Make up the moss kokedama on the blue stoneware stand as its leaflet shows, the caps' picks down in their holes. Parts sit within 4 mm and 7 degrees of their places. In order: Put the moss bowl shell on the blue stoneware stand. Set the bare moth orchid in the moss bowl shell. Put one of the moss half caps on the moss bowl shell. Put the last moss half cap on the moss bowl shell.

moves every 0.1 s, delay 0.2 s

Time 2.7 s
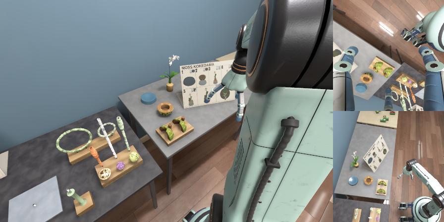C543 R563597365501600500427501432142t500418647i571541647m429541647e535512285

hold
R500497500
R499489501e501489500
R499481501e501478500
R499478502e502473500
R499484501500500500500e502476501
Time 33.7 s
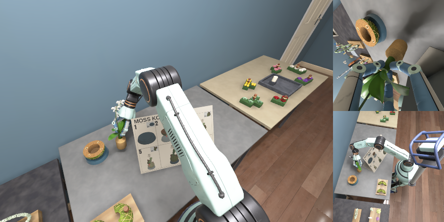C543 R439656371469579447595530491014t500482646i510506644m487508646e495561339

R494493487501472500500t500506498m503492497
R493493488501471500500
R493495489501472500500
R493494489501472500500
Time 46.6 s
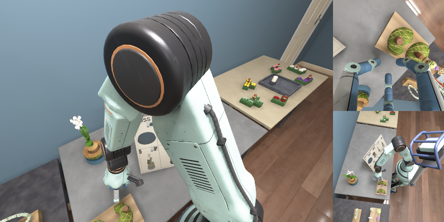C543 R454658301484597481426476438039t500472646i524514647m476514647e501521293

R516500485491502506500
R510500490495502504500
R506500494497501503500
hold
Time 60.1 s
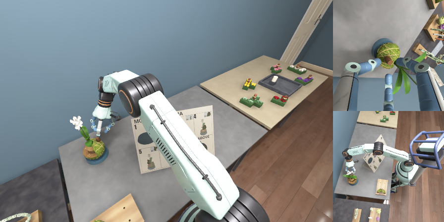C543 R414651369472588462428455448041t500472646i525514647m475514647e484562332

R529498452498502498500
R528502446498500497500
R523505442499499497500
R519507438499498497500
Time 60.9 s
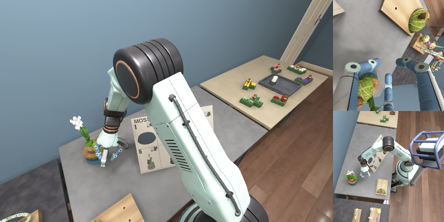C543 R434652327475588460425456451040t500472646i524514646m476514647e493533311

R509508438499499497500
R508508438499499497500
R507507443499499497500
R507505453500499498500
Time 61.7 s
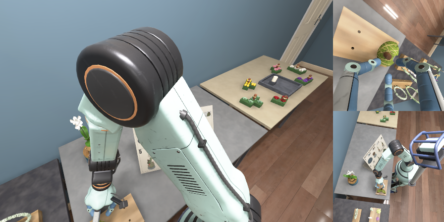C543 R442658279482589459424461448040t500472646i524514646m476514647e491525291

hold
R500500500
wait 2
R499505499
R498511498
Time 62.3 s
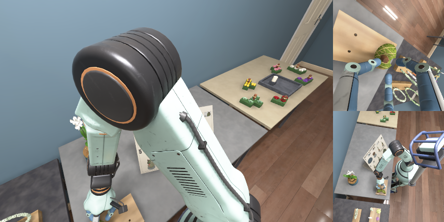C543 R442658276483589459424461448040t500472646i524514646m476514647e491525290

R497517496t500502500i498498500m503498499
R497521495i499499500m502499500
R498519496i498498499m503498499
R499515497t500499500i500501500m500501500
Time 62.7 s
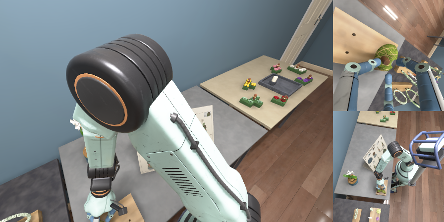C543 R442663275483589458424461448039t500472646i524514646m476513646e487528291

R499510498t500502499i497499499m502499499
R500505499t500502500i498499500
hold
R500500500i499499500m501499500
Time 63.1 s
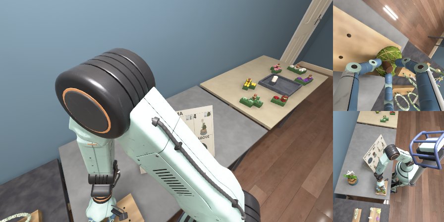C543 R441670274483589458424461448035t500473646i522513646m478513646e481532292

Rt500499500i502501501m498501501
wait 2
Rt500504500i496498500m503498500
hold
Rm504498500
Rt500504500i496498500m503498500
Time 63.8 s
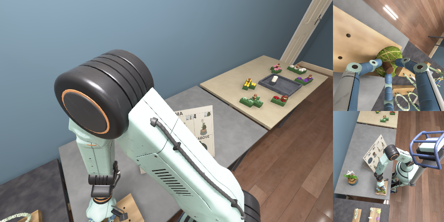C543 R441670274483589458424461448033t500475646i521512647m478512646e481532292

Ri496498500m503498500
Rt500501500i496498500m504498500
Rt500498500i496497500m504498500
Ri496497500m504498500
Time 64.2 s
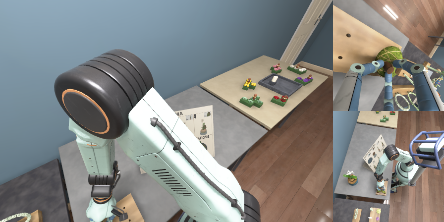C543 R441670274482589458424461448023t500480646i516510646m483510646e481532292

Rt500501500i499499499m501500499
Rt500503499i497499498m502499498
hold
hold
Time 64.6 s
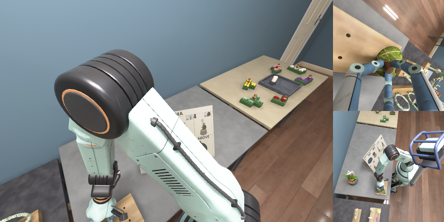C543 R441670274482589458424461448020t500479646i514508647m485508646e481532292

R500498500
R500495500
R499491501500501500500i498498499
R498487502
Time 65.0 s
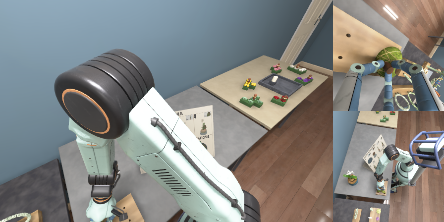C543 R441670274483589458424461448019t500480646i514508646m484508646e481532292

R492485505500504500500
R483485509500509500500
R473486515500515499500
R463486521501520499500
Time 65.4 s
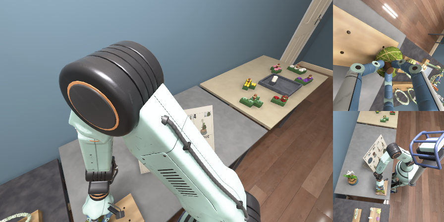C543 R438664275480589460421461452019t500480646i514508646m485508646e485529291

R458487524501523499500
R457487525500526499500
R459488524500526500500
R463488522500525500500
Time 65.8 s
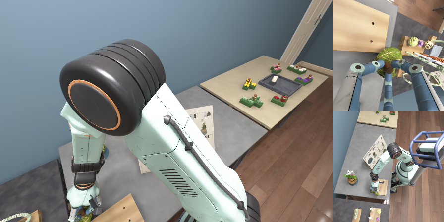C543 R422658284471590468410463478019t500480646i514508646m485508646e486528291

R467489520500524500500
R471490518501522500500
R475491517501520500500
R478492516501518500500
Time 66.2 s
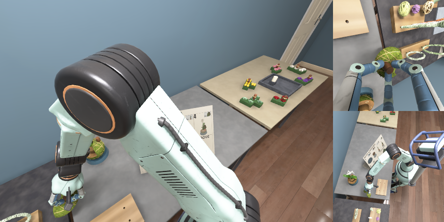C543 R405653294462590480408464513019t500480646i514508646m485508646e484530290

R480494515501517500500
R481495514501517500500
R483495513500517500500
R484495512500516500500
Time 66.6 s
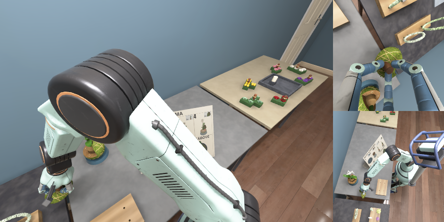C543 R396650301459591492414464537019t500480646i514508646m485508646e482531290

R486496512501515500500
R487497512501515501500i497499499m503500500
R487498511500515501500
R488498510500515500500
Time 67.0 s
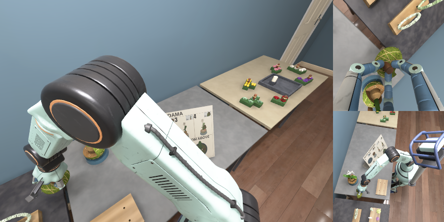C543 R389648307458591502425464556019t500480646i514508646m485508646e479533289

R488499510500516500500i497499499
R489500510500517500500
R490500510500518500500
R491501510500519500500
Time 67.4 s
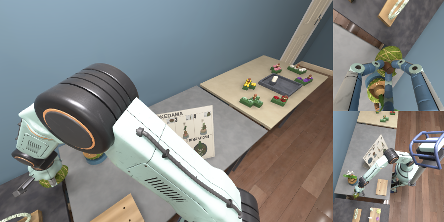C543 R383648312460591512440464572019t500480646i514508647m485509647e476536289

R491502510501520500500
R491502511501523500500t500501500
R492502511501525500500
R493502512501526500500
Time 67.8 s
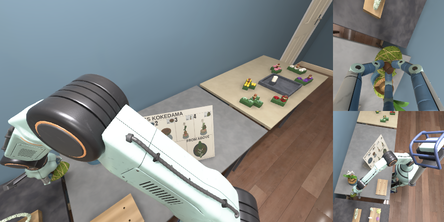C543 R380648316464591521460464584019t500480646i514508647m485509647e471540288

R493503511501527500500
R493504510501528500500
R494504510501529500500
R495504510502528500500
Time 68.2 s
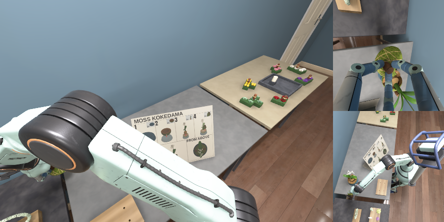C543 R376649322477591535500464593019t500480646i514508647m485509647e465547286

R496504509502528500500
R496504507501528500500
R497505506501527500500
R499505506502527500500
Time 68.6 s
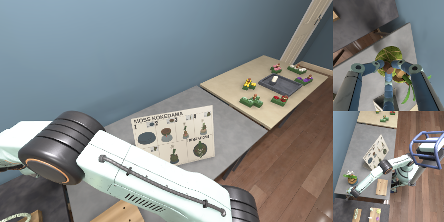C543 R375651326494590543539462584019t500480646i514508647m485509647e458558286

R501505506502526500500m503499499
R502505504501522500500
R502504502501516500500
R502502501501510500500
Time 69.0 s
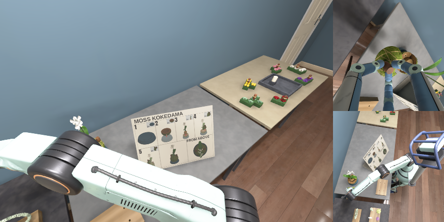C543 R375653329512589543569461562019t500480646i514508647m485509647e451573286

R502501500500505500500
hold
hold
hold
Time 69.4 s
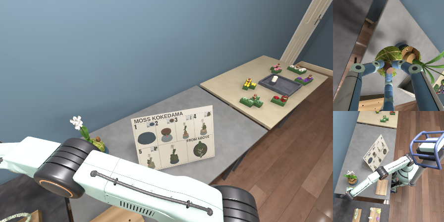C543 R376654329517589541577461552019t500480646i514508647m485509647e449580287

hold
Rm503498498
hold
hold
R502500505i498499499m502499499
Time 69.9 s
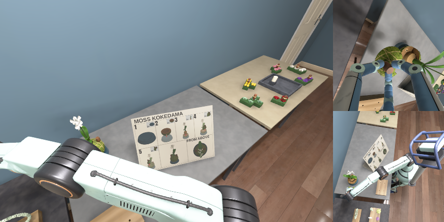C543 R376654329517589542576461552019t500480646i514508647m485508646e449580287

R505500511
R509500518500501499500
R512500523
R515501526
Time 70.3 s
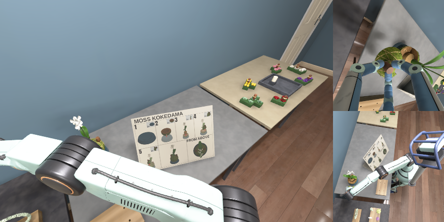C543 R378654332517589542576461552019t500480646i514508647m485508646e450579288

R516501528500501500500
R516501528499501499500
R516501525
R515502520
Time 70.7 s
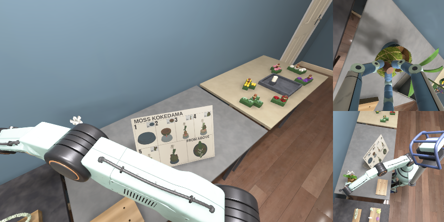C543 R384655344519589541577460551019t500480646i514508647m485508646e452575294

R514501515500501500500
R511500511m503500499
R509501507
R506500504
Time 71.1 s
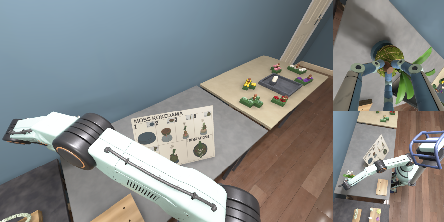C543 R390655352520589540577460550019t500480646i514508647m485508646e455572299

R503499502m502499499
R501500501
hold
hold
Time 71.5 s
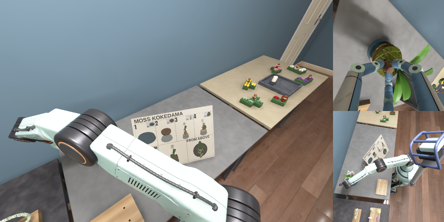C543 R392655354520589540577460550019t500480646i514508647m485509646e457570300

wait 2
R500501500501500500500
R500503499503500500500
R500504499
R499503499
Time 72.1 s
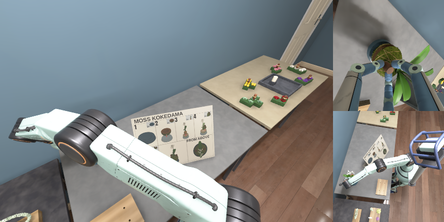C543 R392656354520589541577460550019t500480646i514508647m485508646e457570300

R500503500
R500502500
R500502500
R500503500
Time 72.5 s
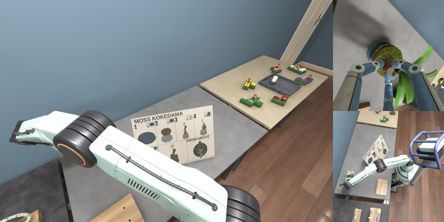C543 R392657354520588543577459549019t500480646i514508647m485508646e456570300

R500504500
R500504500
R500504500
R500504500
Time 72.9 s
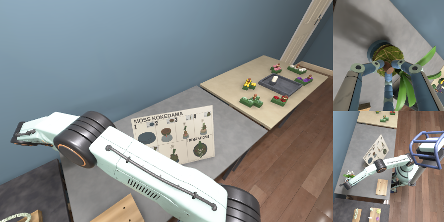C543 R392658354520588542577459549019t500480646i514508646m485508646e456571300

R500504500
R500504500
R500503500
R500503500
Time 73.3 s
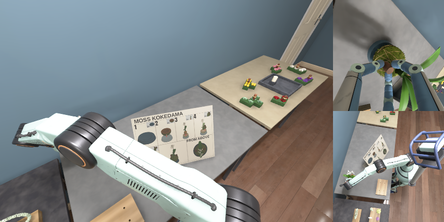C543 R392660354520588542577459549019t500480646i514508646m485508646e456572300

R500503500
R500504500
hold
R500500500
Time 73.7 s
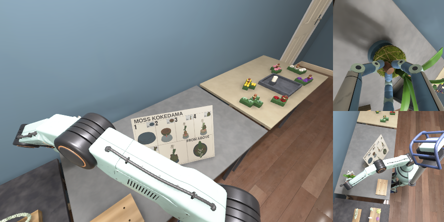C543 R392661354520588543577459549019t500481646i514508646m485509646e455572300

hold
hold
hold
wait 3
Ri499500500m501499500
